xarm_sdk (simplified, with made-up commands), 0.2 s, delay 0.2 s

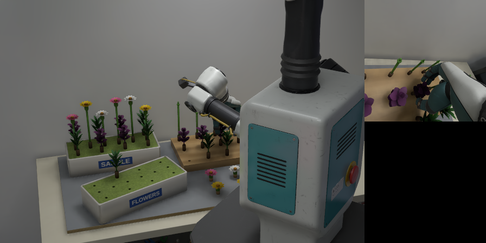R 502 -551 103, 0 0 -100, 16 -99 0, 40, tips 15 18 124, 24 73 125, 6 74 125, -10 40 66, -21 39 60. Base. Camera -402 876 989, 53 -72 -46, -81 -58 -2
arm.set_servo_cartesian([501.6, -551.1, 102.5, -179.7, 0.1, 9.5])
arm.set_gripper_position(356)
arm.move_thumb(14.8, 18.4, 124.3)
arm.move_index(23.6, 73.1, 125.2)
arm.move_middle(6.2, 74.1, 125.1)
arm.move_ring(-10.0, 40.1, 66.1)
arm.move_little(-21.0, 38.9, 59.7)
base.move(0.0, 0.0, 0.0)

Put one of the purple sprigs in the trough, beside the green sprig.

arm.set_servo_cartesian([501.6, -551.0, 102.4, -179.7, 0.1, 9.5])
arm.set_gripper_position(254)
arm.move_thumb(14.8, 22.1, 124.4)
arm.move_index(23.6, 68.8, 125.3)
arm.move_middle(6.2, 66.0, 125.1)
arm.move_ring(-10.0, 40.0, 66.1)
arm.move_little(-20.7, 38.9, 59.8)
base.move(0.0, 0.2, 0.0)
